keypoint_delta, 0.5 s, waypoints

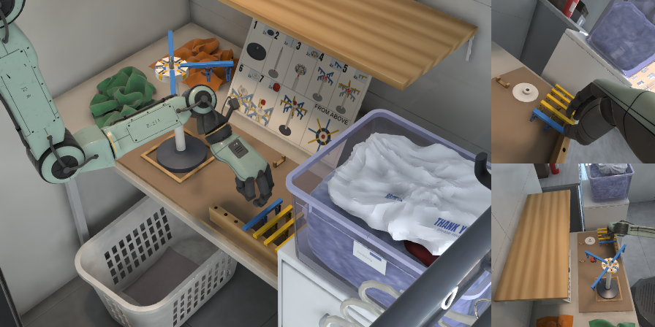R -23 1298 1298, 7 100 -7, 73 -10 -67, 19, tips 20 37 148, 31 75 150, 8 76 150, -13 48 80. Camera 1437, -2 68 73, 100 3 0

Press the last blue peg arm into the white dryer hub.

R505544493499500503505498496t499500500m501501501r500500500
